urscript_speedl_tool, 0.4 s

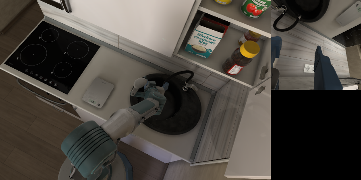R 124 920 443, -2 70 71, -99 -9 6, 90. Camera 1414, 6 92 40, 100 -6 0

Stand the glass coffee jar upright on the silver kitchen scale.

speedl(in_tool([-0.113, -0.194, -0.172, 0.43, -0.40, 0.24]), a=5)
rq_move(0)
